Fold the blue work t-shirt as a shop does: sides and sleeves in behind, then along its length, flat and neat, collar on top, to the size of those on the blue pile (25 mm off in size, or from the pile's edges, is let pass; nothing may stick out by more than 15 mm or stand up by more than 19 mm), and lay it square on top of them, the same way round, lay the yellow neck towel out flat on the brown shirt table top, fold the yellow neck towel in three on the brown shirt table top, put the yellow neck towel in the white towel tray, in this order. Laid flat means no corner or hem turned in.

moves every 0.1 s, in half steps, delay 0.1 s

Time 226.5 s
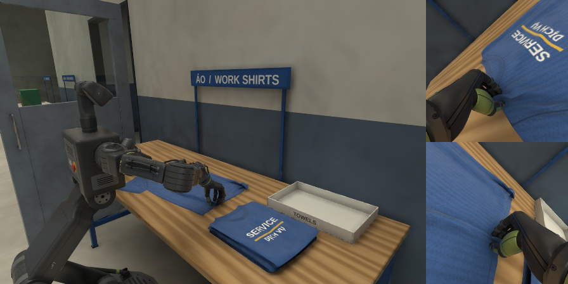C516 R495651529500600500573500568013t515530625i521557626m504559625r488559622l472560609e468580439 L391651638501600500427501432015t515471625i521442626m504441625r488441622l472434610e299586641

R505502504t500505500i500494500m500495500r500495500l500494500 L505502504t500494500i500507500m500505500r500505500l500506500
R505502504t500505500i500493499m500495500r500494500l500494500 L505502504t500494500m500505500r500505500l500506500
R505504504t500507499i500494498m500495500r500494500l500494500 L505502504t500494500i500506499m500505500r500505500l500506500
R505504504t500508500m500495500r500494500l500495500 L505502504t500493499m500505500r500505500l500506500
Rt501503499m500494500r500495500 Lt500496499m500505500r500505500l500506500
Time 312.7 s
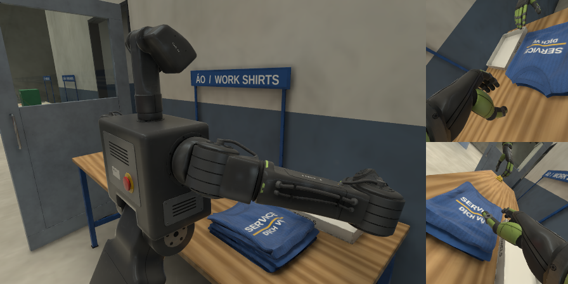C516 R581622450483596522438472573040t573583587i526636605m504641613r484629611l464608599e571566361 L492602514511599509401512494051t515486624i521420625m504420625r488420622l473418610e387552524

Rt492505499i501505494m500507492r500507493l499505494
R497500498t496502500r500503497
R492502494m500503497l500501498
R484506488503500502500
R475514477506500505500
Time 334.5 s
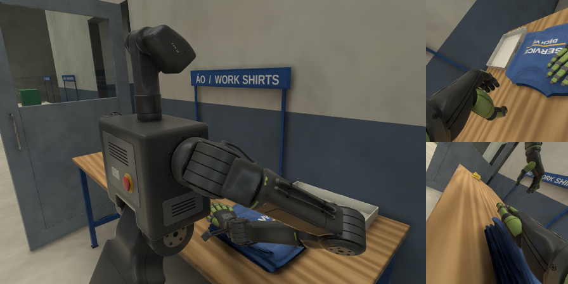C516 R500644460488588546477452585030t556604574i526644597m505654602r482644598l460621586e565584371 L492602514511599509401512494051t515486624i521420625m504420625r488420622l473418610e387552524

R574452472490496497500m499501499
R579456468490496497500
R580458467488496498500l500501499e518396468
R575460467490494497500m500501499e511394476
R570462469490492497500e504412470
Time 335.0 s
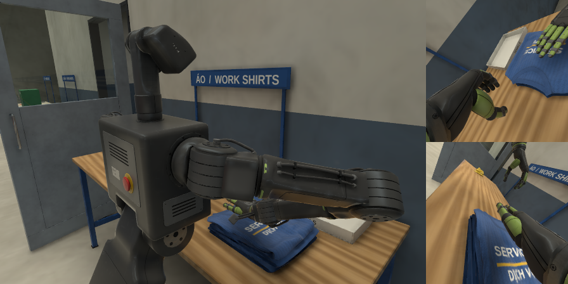C516 R520632453488592536472462588031t556604574i526644597m504655601r482645597l460623585e572558362 L492602514511599509401512494051t515486624i521420625m504420625r488420622l473418610e387552524

R569464468492492497500e495434455
R567464467492492497500
R566466465492490497500
R567466467494490498500
R569468465494490498500e481514437
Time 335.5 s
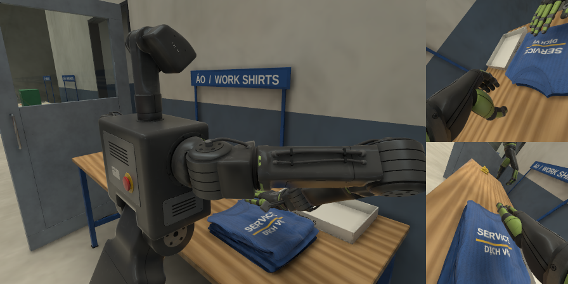C516 R539622444489595529464469588031t556604574i526644597m504655600r482645597l460623585e571542350 L492602514511599509401512494051t515486624i521420625m504420625r488420622l473418610e387552524

R567470464494490498500e481526444
R563476463494492498500e484522456
R556478468495492496500e488512470
R543484475497494498500
R528490484497496500500
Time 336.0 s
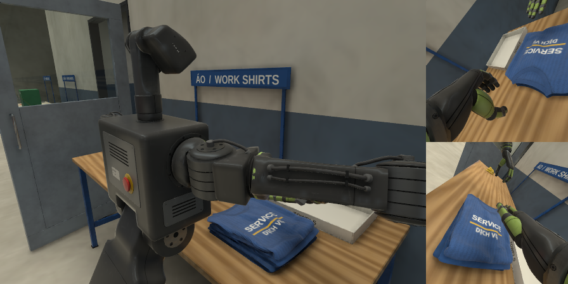C516 R556615435489597523456474586031t556604574i526644597m504655600r482645597l460623585e566546336 L492602514511599509401512494051t515486624i521420625m504420625r488420622l473418610e387552524

R513494490497498500500
R502496497498498499500
R498498499
hold
hold
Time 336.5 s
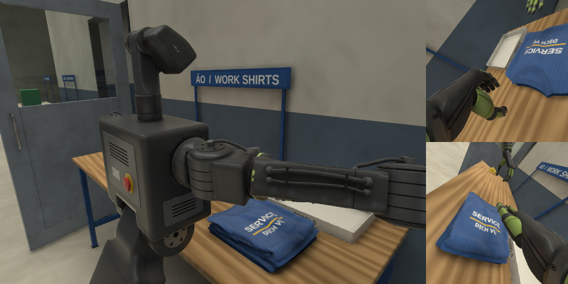C516 R561614432488597521453476585031t556604574i526644597m504655600r482645597l460623585e566546335 L492602514511599509401512494051t515486624i521420625m504420625r488420622l473418610e387552524

hold
hold
R500500497
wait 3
Rt501500500i500499501
Rt516486508i499492508m500495505r500499501
Rt522459526i497481517m500482515r501491509l501498503
Rt506429542i496473521m500467521r503483515l504495506
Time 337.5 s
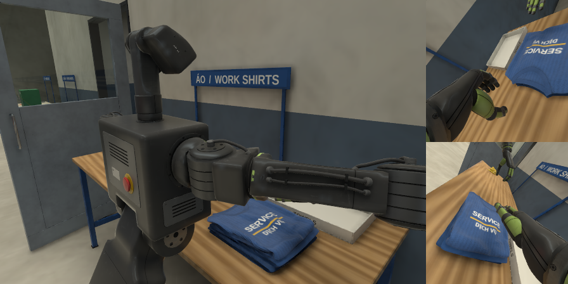C516 R561614432488597521453476585033t565597579i526639602m504652604r482644598l460623585e566546335 L492602514511599509401512494051t515486624i521420625m504420625r488420622l473418610e387552524

Rt466411543i496473518m500467517r504476517l508489512
Rt445423525m500470510r504473515l510484514
Rt454454508i499489505r502479509
Rt477477497r501488505
Rt491490497m500497500l502497502
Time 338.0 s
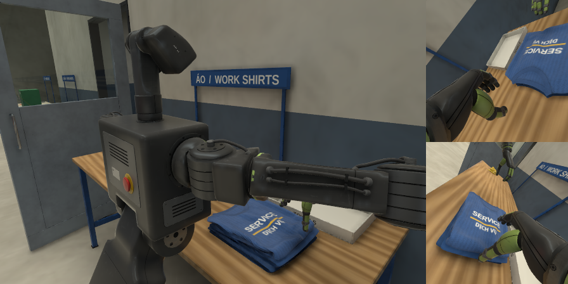C516 R561614432488597521453476585096t525494625i521607624m504608625r487610620l471606601e566546335 L492602514511599509401512494051t515486624i521420625m504420625r488420622l473418610e387552524

Rt492495498l501499501 E505500
Rr500499500 E523498
E553495
E587492
E616489
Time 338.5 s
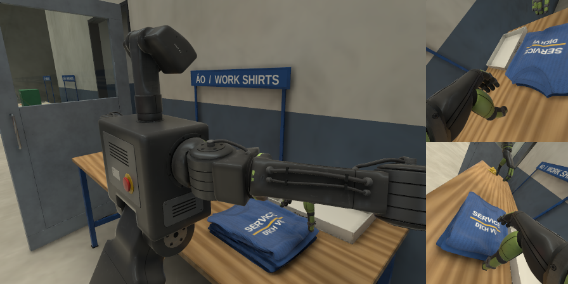C516 R561614432488597521453476585096t515488623i521606624m504606625r487607621l472605602e566546335 L492602514511599509401512494051t515486624i521420625m504420625r488420622l473418610e387552524

E635487
E642486
E636487
E617488
E587491
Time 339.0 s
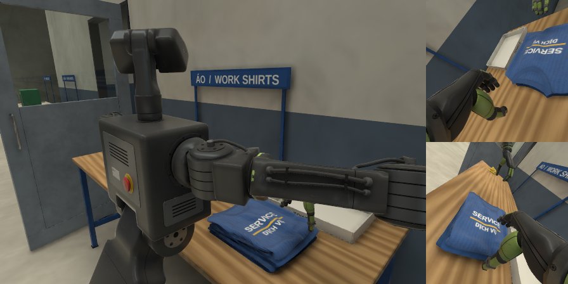C516 R561614432488597521453476585096t515488623i521606624m504606625r487607621l472604602e566546335 L492602514511599509401512494051t515486624i521420625m504420625r488420622l473418610e387552524

E551495
hold
hold
hold
hold
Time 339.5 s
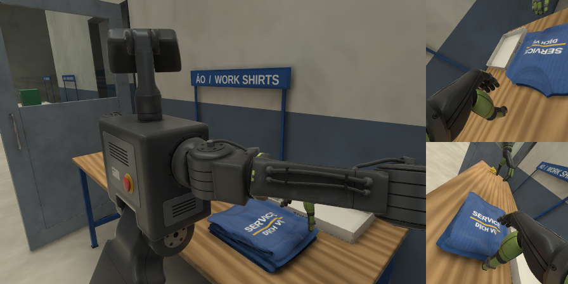C516 R561614432488597521453476585096t515488623i521606624m504606625r487607621l472604602e566546335 L492602514511599509401512494051t515486624i521420625m504420625r488420622l473418610e387552524

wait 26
B500502500
B500505500
B500509500
B500513500
B500517500
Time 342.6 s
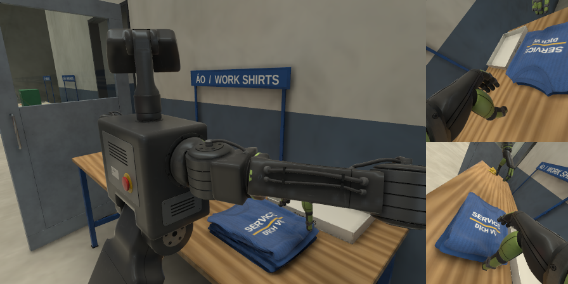C516 R559614434488597521453476585096t515488623i521606624m504606625r487607621l472604602e564546337 L490602515511599509401512494051t515486624i521420625m504420625r488420622l473418610e386552526

B500521500
B499525500
B499528500
B500531500
B500535500
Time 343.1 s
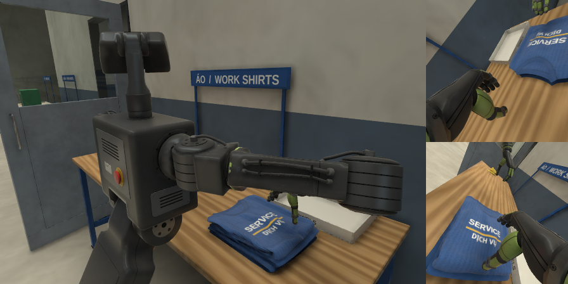C516 R551614444488597521453476585096t515488623i521606624m504606625r487607621l472604602e557546346 L482602526511599509401512494051t515486624i521420625m504420625r488420622l473418610e378552535

B499538500
B499541500
R496496501 B500544500
B500547499
B499550499
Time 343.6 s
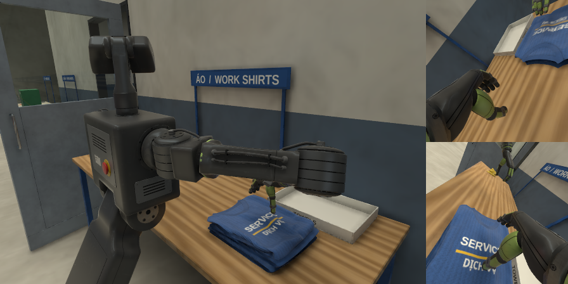C516 R537614461488597521453476585096t515488623i521606624m504606625r487607621l472604602e543546362 L468602543511599509401512494051t515486624i521420625m504420625r488420622l473418610e365552552

B499553500
B499555500
B499557500
B499559500
B499561500
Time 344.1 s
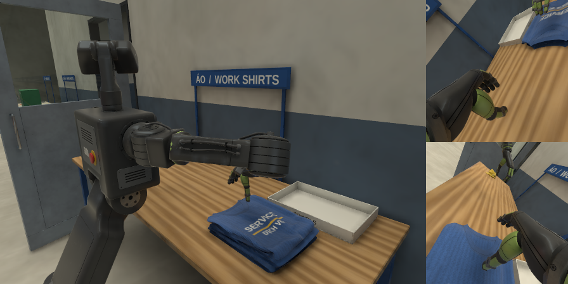C516 R518614484488597521454476585096t515488623i521606624m504606625r487607621l472604602e525546385 L449602566511599509401512494051t515486624i521420625m504420625r488420622l473418610e347552574

B499563500
B499564500
B499565500
B499567499
B500568499
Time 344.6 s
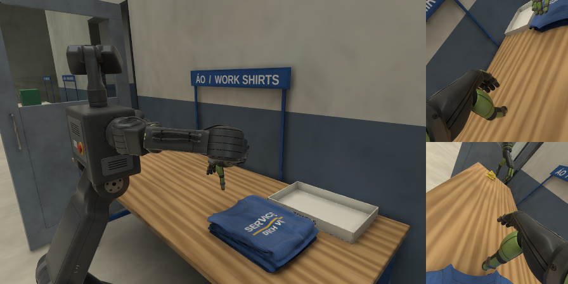C516 R496614511488597521454476585096t515488623i521606624m504606625r487607621l472604602e503546411 L427602593511599509401512494051t515486624i521420625m504420625r488420622l473418610e325552601

B500568500
B499569500
B499569500
B499569500
B499568500
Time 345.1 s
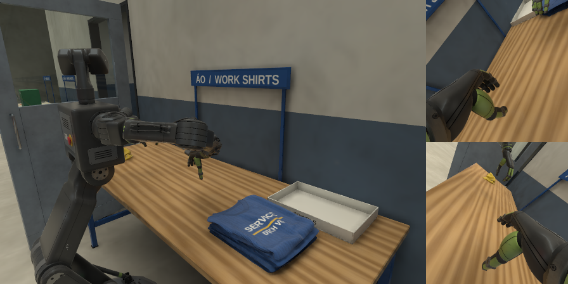C516 R472614541488597521454476585096t515488623i521606624m504606625r487607621l472604602e479546440 L403602622511599509401512495051t515486624i521420625m504420625r488420622l473418610e301553630

B499568499
B499567500
B499566500
B499566500
B499565499
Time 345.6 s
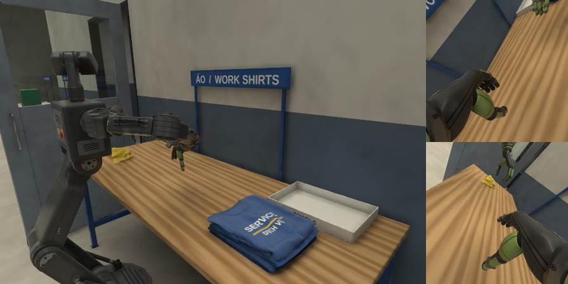C516 R449614569489597521454476585096t515488623i521606624m504606625r487607621l472604602e456546469 L380602651511599509401512495051t515486624i521420625m504420625r488420622l473418610e278552659

B499563500
B499561500
B499559500
B499557499
B499555500
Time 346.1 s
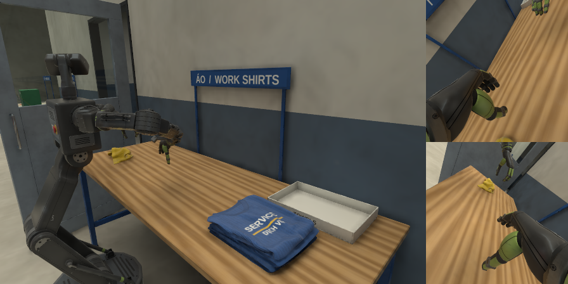C516 R427614595489597521454476585096t515488623i521606624m504606625r487607621l472604602e434546495 L359602677511599509401512495051t515486624i521420625m504420625r488420622l473418610e256552685

B500553500
B500550500
B499547500
B499545500
B500542500
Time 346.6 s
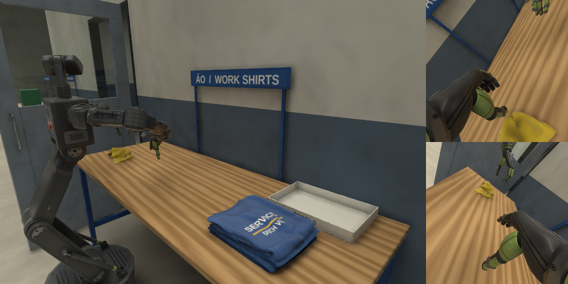C516 R410614617489597521454476585096t515488623i521606624m504606625r487607621l472604602e416546517 L341602698511599509401512495051t515486624i521420625m504420625r488420622l473418610e238552707

B500538500
B499535500
B499531499
B500528499
B500524500
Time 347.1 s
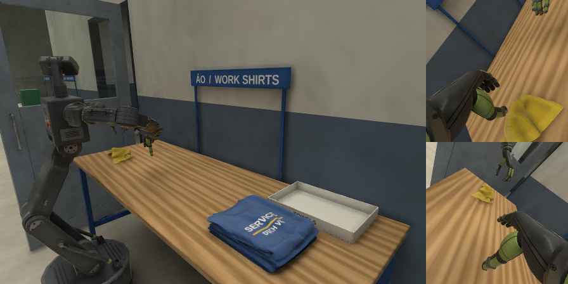C516 R397614632489597521454476585096t515488623i521606624m504606625r487607621l472604602e403546533 L329602713511599509401512495051t515486624i521420625m504420625r488420622l473418610e226553723

B500521501
B499517500
B500514500
B500510500
B500506500
